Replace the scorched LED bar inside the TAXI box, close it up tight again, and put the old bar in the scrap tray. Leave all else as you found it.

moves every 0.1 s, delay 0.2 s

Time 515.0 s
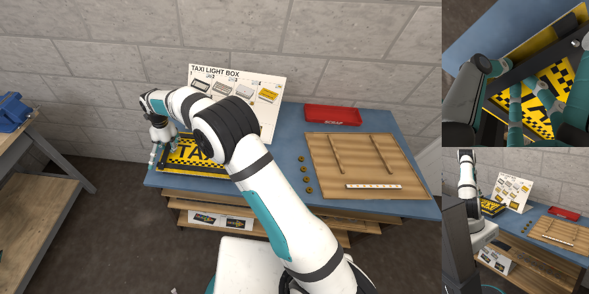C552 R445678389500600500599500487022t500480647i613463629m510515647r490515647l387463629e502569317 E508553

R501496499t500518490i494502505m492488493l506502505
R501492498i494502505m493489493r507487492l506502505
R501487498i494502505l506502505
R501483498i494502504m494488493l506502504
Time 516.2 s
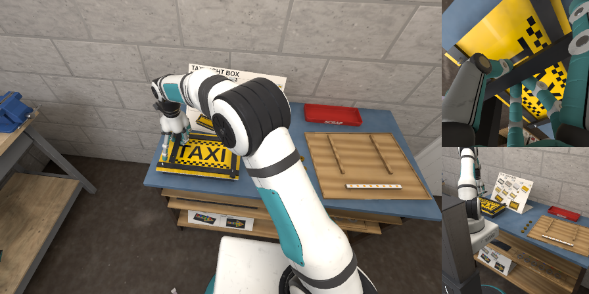C552 R465664387500600500599500488018t500481646i591470644m509514646r491514646l407470643e516552311 E508553

R565499496
R565498496500499500500
R564499496500498499500m496487493r505485492l501501500
R565499495
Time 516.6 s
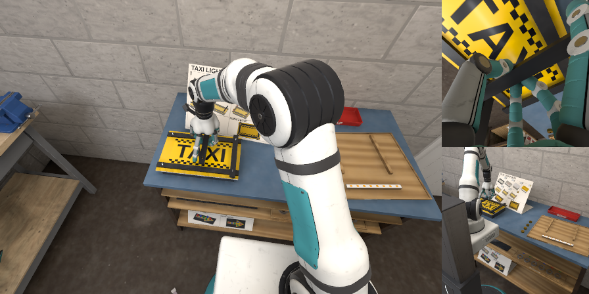C552 R492664386499600500599501489018t500481646i590471645m509514646r491514646l410470645e529544307 E508553

R565499496500499499500
R565498496
R564499496500499500500
R564499497
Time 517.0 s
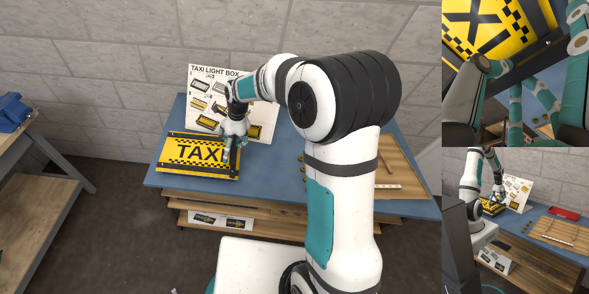C552 R520664384499600500600501491018t500481646i590471645m509514646r491513646l411471645e540540304 E508553

R565499498500499499500
R565499499
R565499501500499499500m496488494r504485492
R565499503500498499500
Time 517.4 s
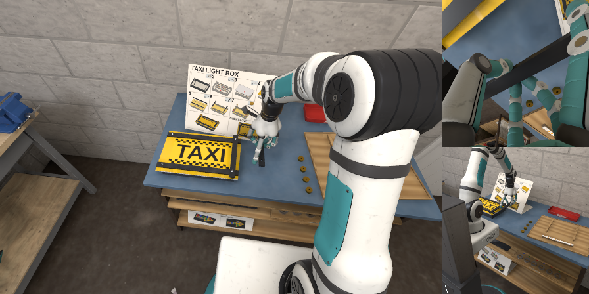C552 R547664383499600500600501492018t500481646i590471645m509514646r491513646l411471645e550538302 E508553

R564499505
R564499506
R564499508500499499500
R564499509
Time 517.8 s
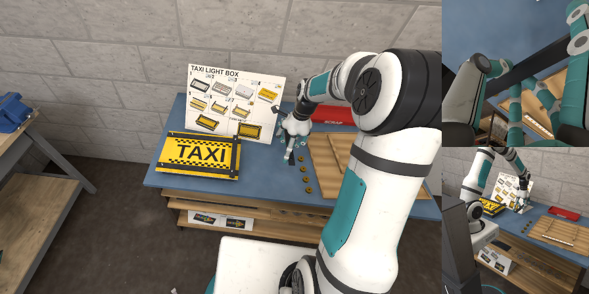C552 R574664385499600500600501494019t500481646i590471645m509514646r491513646l411471645e560541305 E508553

R564500509
R563501509500499500500
R559507508m497487493r504485492
R553516506501499499500
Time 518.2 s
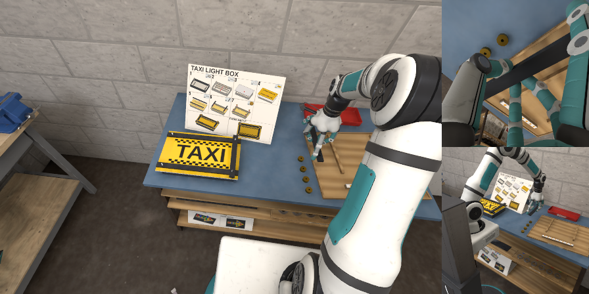C552 R602664388500600500600500495019t500481646i590471645m509514646r491513646l411471645e572547310 E508553

R543525504
R532532502500499499500
R522531501500499499500
R514523500
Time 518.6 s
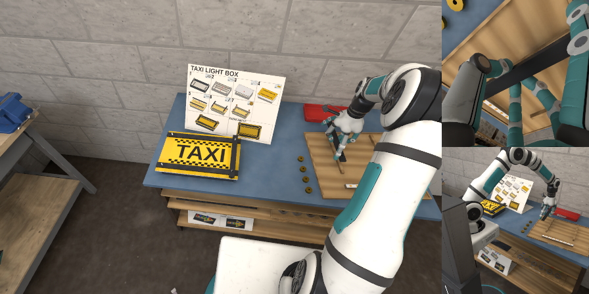C552 R623673391499600500600501497018t500481647i590471645m509513646r490513646l411471645e582558316 E508553

R508512499t500518489m498487494r503485492
hold
hold
R499499499
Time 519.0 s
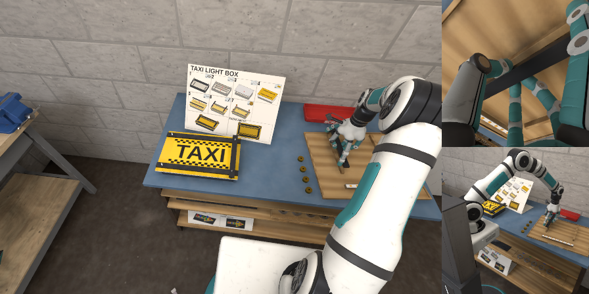C552 R628682391500600500600500498019t500481647i590471645m509513646r490513646l411471645e585562318 E508553

hold
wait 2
R498499499
hold
hold
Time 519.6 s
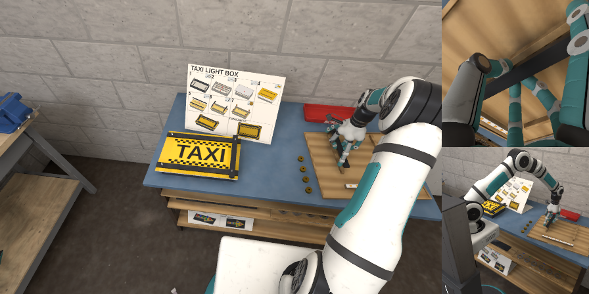C552 R628682391500600500600500498019t500481646i590471645m509513646r490513646l411471645e585562318 E508553

hold
R500505500500499501500
R500511501
R500514500499499501500
